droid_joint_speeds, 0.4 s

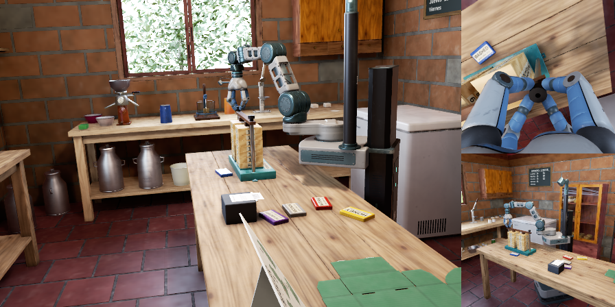R joints -17 42 22 78 1 81 96, 599 -131 302, 0 0 -100, -53 -85 0, 24, tips 0 -22 156, 22 0 156, 0 21 156, -21 0 156. Torso joints 594. Base. Camera -449 1861 567, 48 -85 -22, -88 -48 -5

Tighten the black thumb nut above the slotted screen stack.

[-0.12, 0.18, 0.07, -0.10, -0.09, 0.04, 2.06, 0.94, 0.000, 0.000, 0.000, 0.002, -0.003, 0.000, 0.003, -0.002, -0.003, 0.002, -0.003, -0.001, 0.000, 0.000, 0.000, 0.000]
